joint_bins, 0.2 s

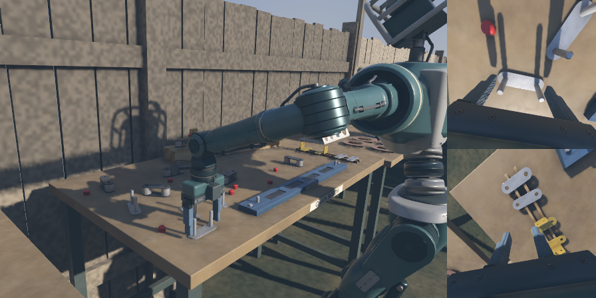R joints 96 82 -96 102 -89 90 -140, 398 -452 141, -1 0 -100, 35 94 -1, 40. L joints 78 93 -99 93 -90 69 3, 334 555 25, 0 -1 -100, 4 -100 1, 92. Torso joints 421. Base. Camera -195 1091 417, 64 -73 -25, -75 -66 3

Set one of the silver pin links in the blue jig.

128 128 128 128 128 128 128 92 128 128 128 128 128 128 128 121 128 128 128 128
